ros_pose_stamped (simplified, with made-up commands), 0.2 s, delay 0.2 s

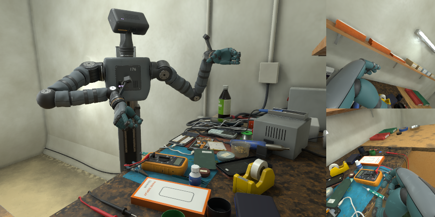R 394 23 98, 35 70 -62, 89 -45 0, 14, tips 17 27 107, 17 68 108, 6 44 74, -10 40 66, -21 39 59. L 322 388 356, 79 -56 -24, -61 -76 -23, 96, tips 15 12 123, 21 -106 124, 4 -106 125, -13 -107 122, -28 -104 102. Camera 1174 -46 342, -96 20 -22, 20 98 -1
right_pose: {position: {x: 0.3943, y: 0.0233, z: 0.0984}, orientation: {x: -0.766, y: -0.471, z: -0.372, w: 0.230}}
right_gripper: {position: 0.0140}
right_thumb: {thumb_x: 0.0172, thumb_y: 0.0267, thumb_z: 0.1065}
right_index: {index_x: 0.0171, index_y: 0.0678, index_z: 0.1082}
right_middle: {middle_x: 0.0064, middle_y: 0.0435, middle_z: 0.0738}
right_ring: {ring_x: -0.0097, ring_y: 0.0402, ring_z: 0.0657}
right_little: {little_x: -0.0214, little_y: 0.0387, little_z: 0.0594}
left_pose: {position: {x: 0.3218, y: 0.3876, z: 0.3558}, orientation: {x: 0.717, y: -0.328, z: 0.604, w: 0.117}}
left_gripper: {position: 0.0960}
left_thumb: {thumb_x: 0.0150, thumb_y: 0.0120, thumb_z: 0.1231}
left_index: {index_x: 0.0211, index_y: -0.1056, index_z: 0.1242}
left_middle: {middle_x: 0.0040, middle_y: -0.1062, middle_z: 0.1253}
left_ring: {ring_x: -0.0126, ring_y: -0.1069, ring_z: 0.1215}
left_little: {little_x: -0.0282, little_y: -0.1044, little_z: 0.1022}

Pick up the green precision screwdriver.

right_pose: {position: {x: 0.3943, y: 0.0233, z: 0.0983}, orientation: {x: -0.767, y: -0.471, z: -0.372, w: 0.230}}
right_gripper: {position: 0.0911}
right_thumb: {thumb_x: 0.0169, thumb_y: -0.0094, thumb_z: 0.1237}
right_index: {index_x: 0.0220, index_y: 0.1052, index_z: 0.1239}
right_middle: {middle_x: 0.0066, middle_y: 0.1032, middle_z: 0.1253}
right_little: {little_x: -0.0212, little_y: 0.0388, little_z: 0.0595}
left_pose: {position: {x: 0.3217, y: 0.3873, z: 0.3559}, orientation: {x: 0.717, y: -0.328, z: 0.604, w: 0.117}}
